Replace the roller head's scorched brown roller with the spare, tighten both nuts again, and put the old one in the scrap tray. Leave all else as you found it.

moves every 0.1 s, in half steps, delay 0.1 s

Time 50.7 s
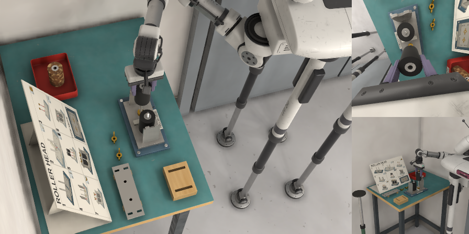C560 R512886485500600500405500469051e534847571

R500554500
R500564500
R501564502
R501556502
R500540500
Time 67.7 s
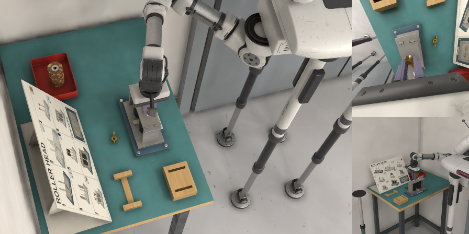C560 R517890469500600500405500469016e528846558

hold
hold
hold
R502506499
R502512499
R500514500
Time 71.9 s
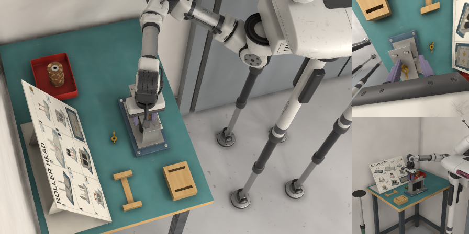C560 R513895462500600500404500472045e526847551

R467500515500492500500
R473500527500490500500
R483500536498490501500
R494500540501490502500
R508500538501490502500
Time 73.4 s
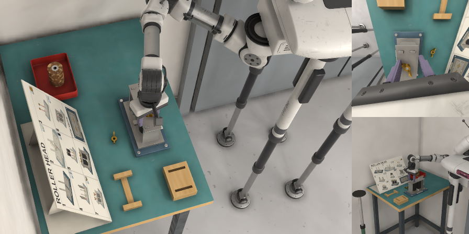C560 R517895463500600500415500447045e525849552

R468500488500492500500
R465500505500492500500
R465500520500490500500
R472500530498490501500
R483500536498490501500
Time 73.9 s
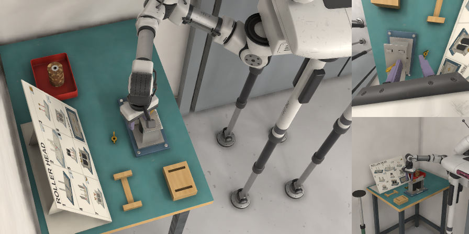C560 R509894461501600500420501439045e524851550

R497500537500490500500
R510500533503490501500
R524500524503490501500
R534500513500490500500
R539500498499490498500
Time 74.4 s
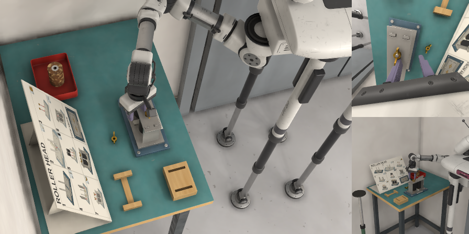C560 R509895470500600500426500432044e526852558

R538500487502490499490e494508492
R529502491e495508494
R518504501500498500460e501504506
R506504504499500498465e503498507
Re501500502
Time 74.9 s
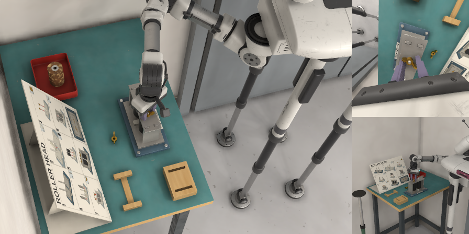C560 R518895469500600500431500428018e526852558

hold
R500502500500508500500
R500502500500548500500
R500502500500592500500
R500502500500612500500
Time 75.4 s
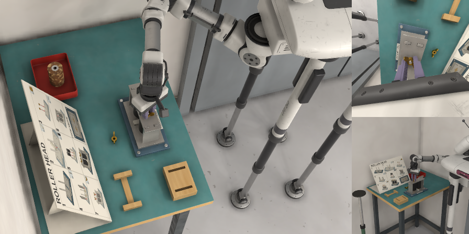C560 R517895469500600500415500447017e527849559

R500502500500616500500
R500502500500616500500e505488502
R501502502500616500500e503496501
R501502502500612500500e498504501
R503502501500608500500e500500500
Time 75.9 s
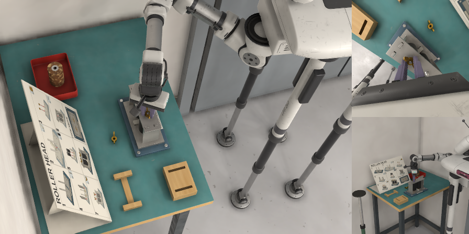C560 R517895469500600500408500540017e529844559

R502502499500592500500
R502502499500574500500e497508497
R502502499500546500500
hold
hold
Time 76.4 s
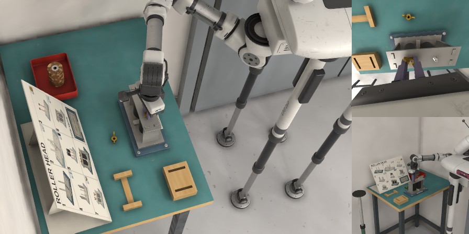C560 R517895469499600500455500589017e529846559

R502502499499508498517
hold
hold
hold
hold
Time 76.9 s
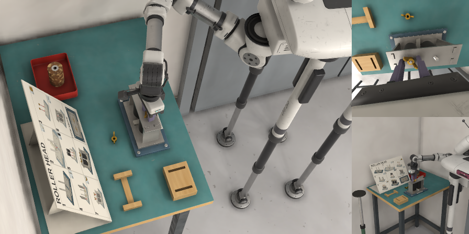C560 R518895469500600500458500591034e529846559

hold
R500484500
R496468500500496500500
R477462493500480500500
R453464484500460500500
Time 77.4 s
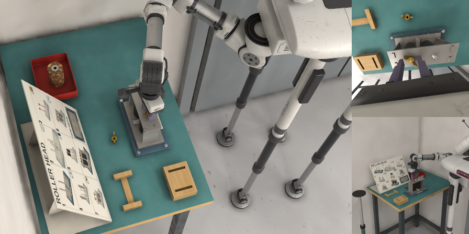C560 R517892469500600500458500591034e529844559

R428480475500438500500
R413498471500422500500
R411520472500420500500
R421542474501430502500
R449570483501454502500
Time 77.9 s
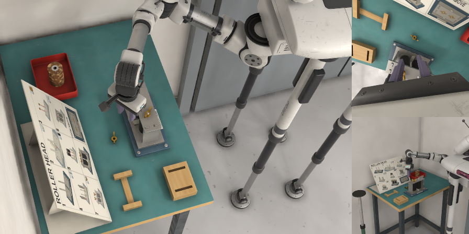C560 R498889463501600500415501553034e524850548

R475590494501478502500
R491596500e490558511
R497588499498498501500e492554510
R500568500e495536509
R502546499
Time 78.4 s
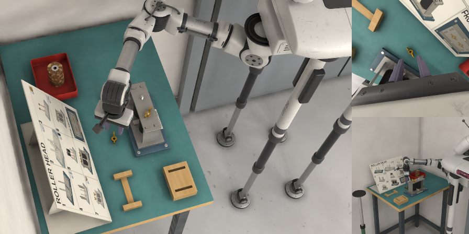C560 R491911461500600500405500532034e520863546

R502522499
hold
hold
hold
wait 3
R500510500
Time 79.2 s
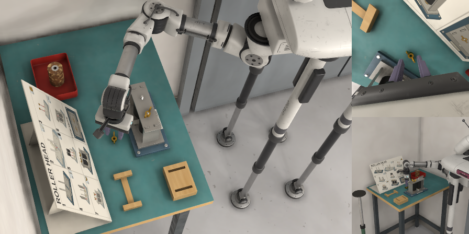C560 R491917461500600500405500532034e520866547

R500522500
R498532501
R498536501
R501532502
R501524502
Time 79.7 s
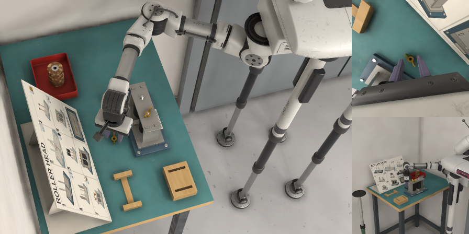C560 R491924461500600500405500532034e520870547

R500514500
hold
hold
R500500500500500500466
hold
hold
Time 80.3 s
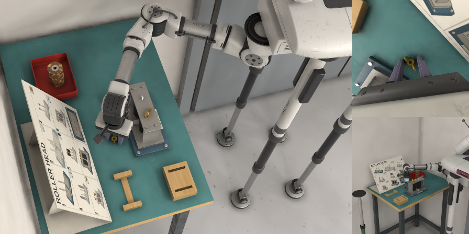C560 R491926461500600500405500532034e519871547

hold
hold
hold
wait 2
R500484500
R500464500
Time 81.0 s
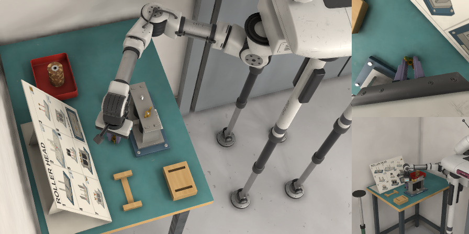C560 R491927461500600500405500532017e519871547

R500440500
R500422500
R500410500
R502404499
R503402503500498500500
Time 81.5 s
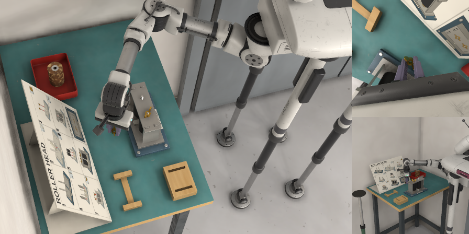C560 R491907461500600500405500532017e521859546

R509406511500492500500
R527424532502476499500e520454526
R548448553502460499500e528456553
R560474565500448500500
R564492570499444498500
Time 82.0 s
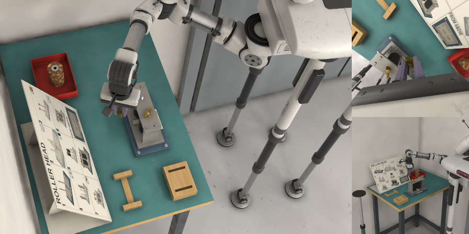C560 R497888467500600500401500515017e525849552

R562502569501446497500e527508575
R554504561501452497500e535490568
R538514540501468497500e526494548
R520524520499484498500
R506520508500494500500
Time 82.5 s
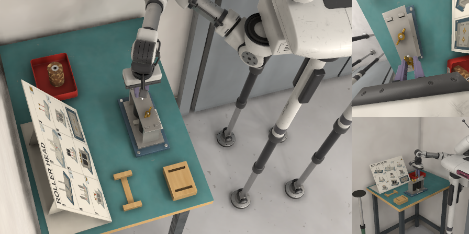C560 R512887483500600500404500472017e533849570

hold
hold
hold
hold
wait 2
R499506498
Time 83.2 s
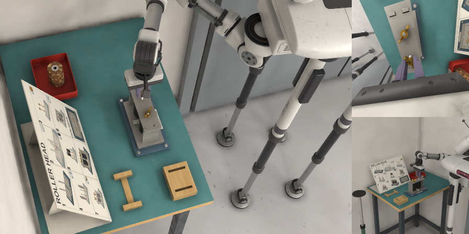C560 R512890485500600500405500469017e533850571

R499512498
R500516500
R500516500
R500516500
R500514500
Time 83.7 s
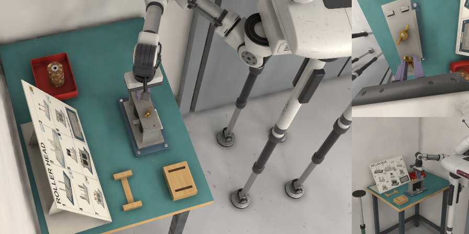C560 R512893484500600500405500469017e533851571

R500508500
hold
hold
R499504498500544500500
R499504498500582500527
R500504500500562500500
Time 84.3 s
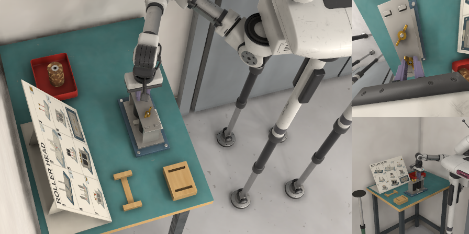C560 R512895484500600500402500481016e533851572

hold
hold
hold
hold
R501498502
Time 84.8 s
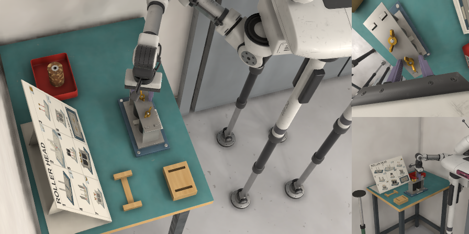C560 R512895484500600500400500508043e534848572

R512496517500496500500
R525496531500492500500
R531498530500490500500
R531500521500490500500
R531500506500490500500
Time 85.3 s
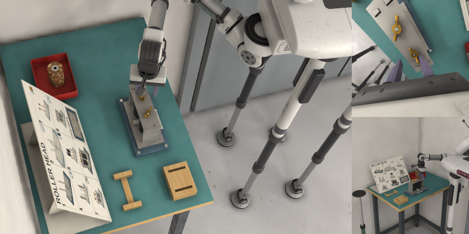C560 R517895489500600500400500503044e537849577

R533500492502490499500
R529500476501490497500
R519500465499490498500
R504500461500490500500
R495498460500488500500
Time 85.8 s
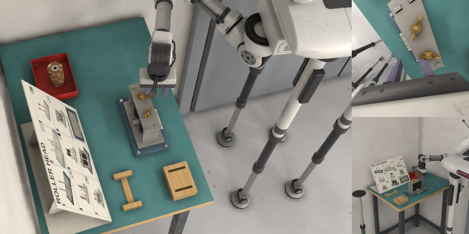C560 R524895486500600500400500494044e536848575

R483500466500488500500
R473500479500490500500
R467500495498490501500
R465500509498490501500
R469500523500490500500
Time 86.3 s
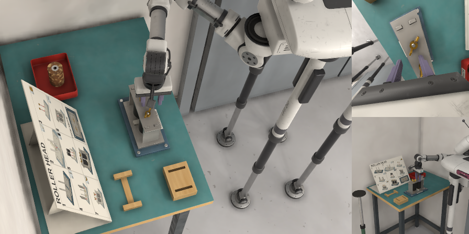C560 R519894479500600500401500484043e532849569

R476500535500490500500
R487500543500490500500
R498500545501490502500
R511500539500490500500
R522500530500490500500
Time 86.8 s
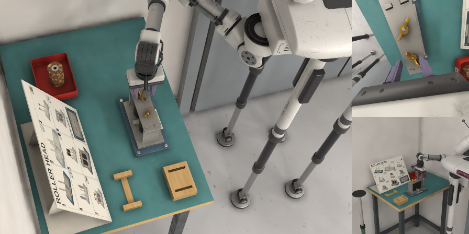C560 R514894490500600500404500474044e536852577

R531500515500490500500
R536500502502490499500
R533500485502490499500
R527500473500490500500
R517500464500490500500
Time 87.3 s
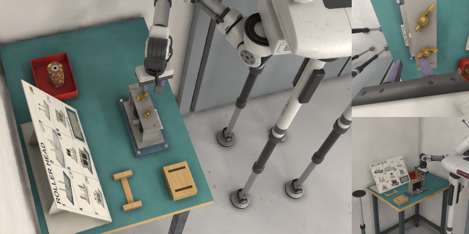C560 R522894490500600500406500465044e537852578

R506500460499490498500
R493500464499488498500
R481500471500488500500
R471500484500490500500
R465500496498490501500
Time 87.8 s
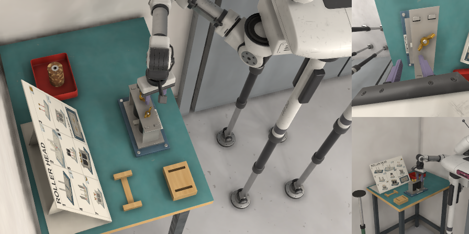C560 R522894482500600500410501456043e532852571

R465500514498490501500
R467500528500490500500
R472500536500490500500e519492527
R484500542501490502500e529478535
R501500541501490502500e529484535
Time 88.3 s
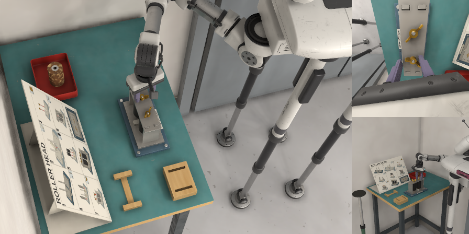C560 R513894488500600500415500447044e535852576

R513500534500490500500
R523500522500492500500
R532500512500490500500
R536500497499490498500
R536500482501490497500
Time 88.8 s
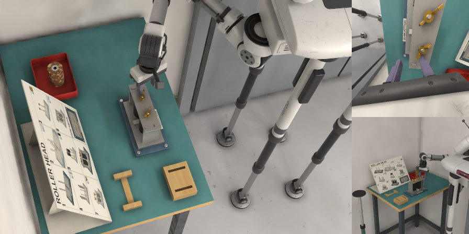C560 R517895494499600500420499440044e539852581

R528500470502490499500
R519500463500488500500
R503500463500488500500
R490500467500490500500
R476500476499490498500
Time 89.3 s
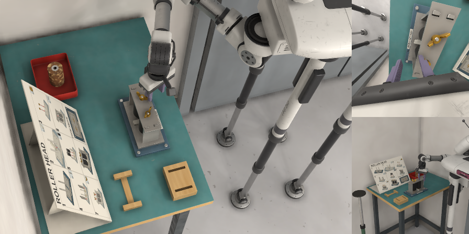C560 R523895487500600501426500432043e535851575

R467500486498490501500
R461500500498490501500
R461500511500490500491
R470504507
R482506499501498502460
